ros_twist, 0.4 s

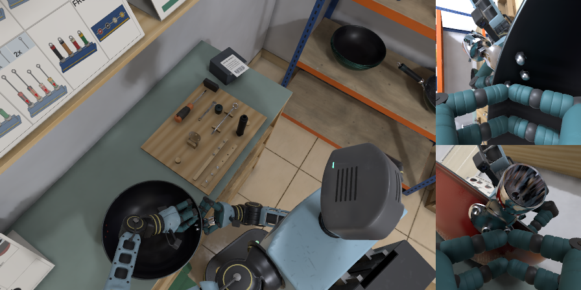R 310 176 65, 44 84 32, 60 -54 59, 0, tips 19 -8 108, 19 7 108, -19 6 110, -19 -7 113. L 315 172 75, -19 -86 -47, -5 49 -87, 0, tips 19 7 109, 19 -7 109, -19 -5 108, -19 5 108. Base. Camera 105 348 1090, 32 -34 -88, -60 -80 9

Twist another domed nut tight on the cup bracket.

right_twist: {linear: {x: 0.000, y: 0.000, z: 0.000}, angular: {x: 0.00, y: 0.00, z: 0.00}}
right_gripper: {position: 0.000}
right_thumb: {thumb_x: 0.000, thumb_y: 0.000, thumb_z: 0.000}
right_index: {index_x: 0.000, index_y: 0.000, index_z: 0.000}
right_middle: {middle_x: 0.000, middle_y: 0.000, middle_z: 0.000}
right_ring: {ring_x: 0.000, ring_y: 0.000, ring_z: 0.000}
left_twist: {linear: {x: -0.009, y: -0.009, z: 0.031}, angular: {x: -0.81, y: -1.36, z: -0.69}}
left_gripper: {position: 0.000}
left_thumb: {thumb_x: 0.000, thumb_y: -0.005, thumb_z: -0.003}
left_index: {index_x: 0.000, index_y: 0.005, index_z: -0.005}
left_middle: {middle_x: 0.000, middle_y: 0.005, middle_z: -0.005}
left_ring: {ring_x: 0.000, ring_y: -0.006, ring_z: -0.005}
cmd_vel: {linear: {x: 0.000, y: 0.000}, angular: {z: 0.000}}
